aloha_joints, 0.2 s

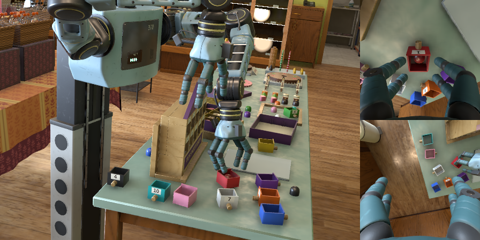R joints 137 50 -124 93 -62 93 125, 482 -281 315, 0 0 -100, 0 100 0, 112, tips 19 -66 131, 19 66 131, -19 66 131, -19 -66 131. L joints 101 3 -122 85 -85 52 137, 481 -51 58, 18 -10 -98, 55 84 1, 49, tips 19 33 131, 19 -33 131, -19 -32 131, -19 33 131. Torso joints 740. Base. Camera 901 -1186 582, -44 84 -32, 87 49 9
[1.769, 0.050, -2.127, 1.486, -1.478, 0.914, 2.397, 0.44, 0.019, 0.033, 0.131, 0.019, -0.033, 0.131, -0.019, -0.032, 0.131, -0.019, 0.033, 0.131, 2.384, 0.872, -2.169, 1.618, -1.081, 1.620, 2.175, 1.00, 0.019, -0.066, 0.131, 0.019, 0.066, 0.131, -0.019, 0.066, 0.131, -0.019, -0.066, 0.131, 0.740, 0.000, 0.000, 0.000]

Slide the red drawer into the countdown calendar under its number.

[1.814, 0.095, -2.174, 1.637, -1.607, 0.818, 2.558, 0.45, 0.019, 0.034, 0.131, 0.019, -0.033, 0.131, -0.019, -0.033, 0.131, -0.019, 0.033, 0.131, 2.383, 0.872, -2.169, 1.616, -1.082, 1.620, 2.172, 1.00, 0.019, -0.066, 0.131, 0.019, 0.066, 0.131, -0.019, 0.066, 0.131, -0.019, -0.066, 0.131, 0.740, 0.000, 0.000, 0.000]
